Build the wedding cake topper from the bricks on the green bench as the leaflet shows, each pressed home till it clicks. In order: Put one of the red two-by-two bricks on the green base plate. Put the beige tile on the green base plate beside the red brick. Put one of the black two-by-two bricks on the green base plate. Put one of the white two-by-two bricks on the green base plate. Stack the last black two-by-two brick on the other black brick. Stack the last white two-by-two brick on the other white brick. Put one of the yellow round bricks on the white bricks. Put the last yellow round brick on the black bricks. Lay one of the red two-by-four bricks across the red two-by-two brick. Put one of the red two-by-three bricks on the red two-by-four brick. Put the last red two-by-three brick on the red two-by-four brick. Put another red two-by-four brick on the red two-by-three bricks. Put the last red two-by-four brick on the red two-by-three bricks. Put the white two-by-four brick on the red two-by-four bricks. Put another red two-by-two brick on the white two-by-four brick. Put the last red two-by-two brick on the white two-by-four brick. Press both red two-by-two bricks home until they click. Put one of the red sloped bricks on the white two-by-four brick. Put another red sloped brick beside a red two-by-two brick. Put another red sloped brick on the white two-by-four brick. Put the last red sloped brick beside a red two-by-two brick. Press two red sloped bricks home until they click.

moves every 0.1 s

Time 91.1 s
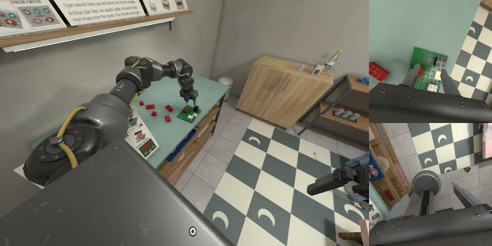C547 R581573260500600500577500436110e632500216 L509638427519595525590493457052e458554368 E540547

L430505489490488497500
L430506489490488498500
L431506488491487499500
L432505485491486499500
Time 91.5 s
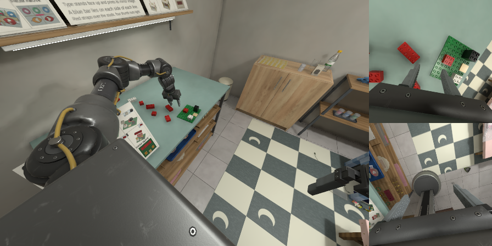C547 R581573260500600500577500436110e632500215 L481639422519597517596486474052e435553365 E540547

L433504482491485498500
L434503478490485498500
L435503474490484498500
L436502471490483499500
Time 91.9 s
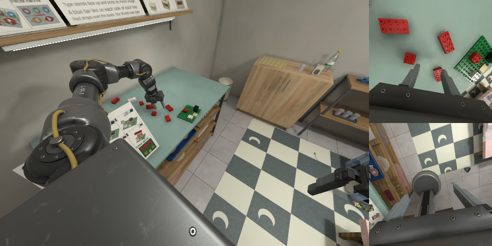C547 R581573260500600500577500436110e632500215 L455641414519598508598481497052e415553358 E540547

L438501466491482499500
L441500461491481499500
L444500457490480499500
L446499455489478499500
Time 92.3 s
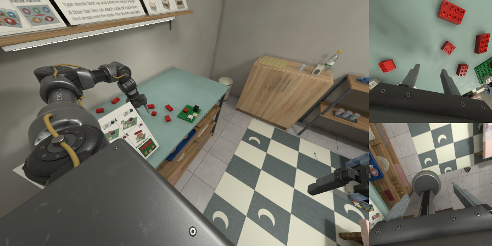C547 R581573260500600500577500436110e632500215 L431640400519598501595481526052e396553346 E540547

L449498453489477500500
L449498450489476501500
L452497448488473503500e472501467
L457498446487471504500e477499469
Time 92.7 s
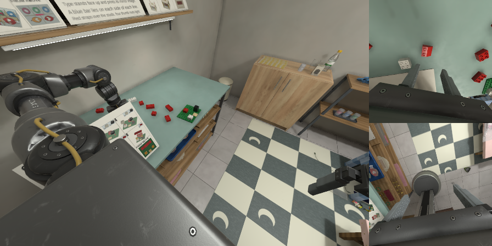C547 R581572260500600500577500436110e632499215 L410639381518598493580489559052e381551330 E540547

L466502451488474504500e483496476
L475507460491479503500e489489484
L487513475494487503500e499491497
L495514487497493502500e504494506
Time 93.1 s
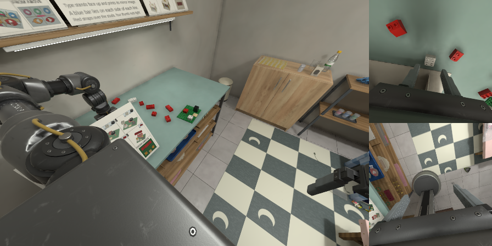C547 R581572260500600500577500436110e632499216 L401642367516598487562500578052e375548320 E540547

L501511495e506501510
L502503498
hold
hold
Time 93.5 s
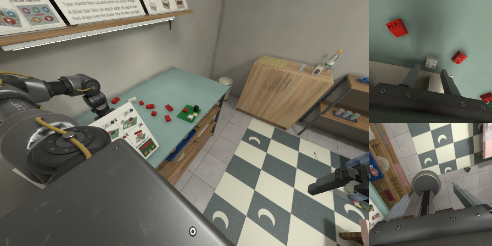C547 R581572260500600500577500436110e632500215 L400644366516598487561500579052e375547320 E540547

hold
hold
hold
L504500500
hold
